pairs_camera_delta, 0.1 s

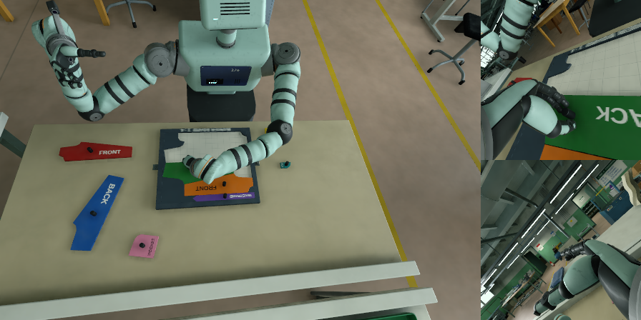R -346 -213 553, 96 25 -13, -28 81 -51, 81, tips 13 -10 103, 18 89 104, 3 89 105. L -176 35 918, -6 40 91, 79 57 -20, 23, tips 13 -20 104, 21 -56 105, 6 -55 105. Base. Camera 1692, 11 -47 -88

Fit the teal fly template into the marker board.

R: position x=+0 y=+0 z=+0 | L: position x=+0 y=+0 z=+0 grip=+1 thumb thumb_x=+0 thumb_y=-1 thumb_z=+0 index index_x=-1 index_y=-3 index_z=+0 middle middle_x=+0 middle_y=-3 middle_z=+0 | base forward=+0 left=+0 turn_left=+0.0
